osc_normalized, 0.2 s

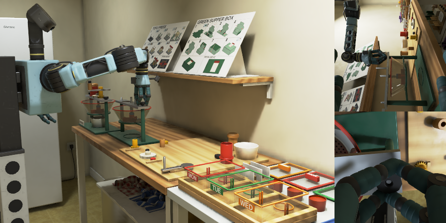R 480 -184 209, 0 0 -100, -19 -98 1, 0, tips 22 4 127, 19 8 131, -19 -1 126, -19 -8 132. L 164 236 155, 21 -98 3, 3 -3 -100, 112, tips 19 66 131, 19 -66 131, -19 -66 131, -19 66 131. Base. Camera -420 -1679 448, 57 81 -16, 82 -57 -1

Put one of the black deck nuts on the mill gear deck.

[-0.003, 0.004, 0.000, 0.006, -0.002, -0.693, 1.00, 0.000, 0.000, 0.000, 0.000, 0.000, 0.000, 0.000, 0.000, 0.000, 0.000, 0.000, 0.000, 0.000, 0.000, 0.000, 0.000, 0.000, 0.000, -1.00, 0.000, 0.000, 0.000, 0.000, 0.000, 0.000, 0.000, 0.000, 0.000, 0.000, 0.000, 0.000, 0.000, 0.000, 0.000]
